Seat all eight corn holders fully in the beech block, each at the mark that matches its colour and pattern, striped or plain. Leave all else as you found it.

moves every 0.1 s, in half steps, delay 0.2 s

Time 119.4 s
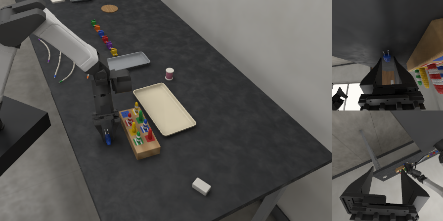C543 R387661303546567559473447581075 L467693409511579439596508528032

hold
L503486497505502503500
L506464501514502507500
L501462504529504522500
L499468504542506534500
L501476504558508541500
L501488506571508544500
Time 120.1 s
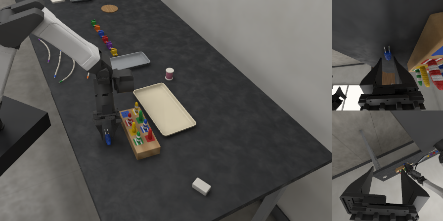C543 R387661303546567559473447581075 L466690409503584445595514528032

L498494509583510541500
L500494508589514534500
L506488507591518521500
L513486503588522510500
L518490500578522499500
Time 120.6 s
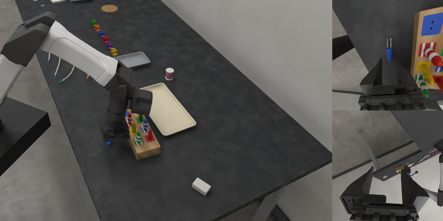C543 R387661303546567559473447581075 L465685412469595508590527533032

L520498498564520494500
L516510497544516495500
L507518496526510496500
hold
L498512500506502499500
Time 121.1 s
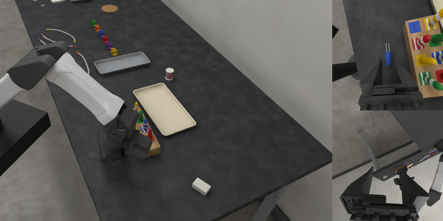C543 R387661303546567559473447581075 L468683413473578556595511529032

hold
L496510501
L498510500
L498516498502502502500
L496524499503504503500
